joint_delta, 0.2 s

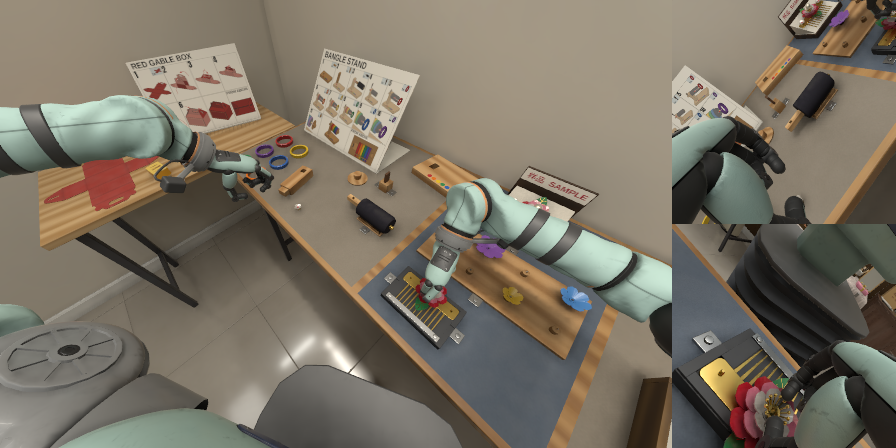R joints 70 39 -62 92 -110 117 50, 394 -79 840, -6 -4 -100, -93 37 4, 9, tips 14 23 90, 15 54 92, 5 37 58. L joints 47 113 -39 126 127 -47 1, 421 317 992, 0 -1 -100, -76 65 0, 15, tips 14 -20 90, 14 -58 92, 5 -37 62. Torso joints 202. Base. Camera 162 29 1316, 57 24 -79, 32 -94 -6

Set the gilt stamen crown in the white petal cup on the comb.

R500500500500500500500498t500501499i500499500m500500500 L500500500500500500500501t500501500i500499499m500500499 B500500500
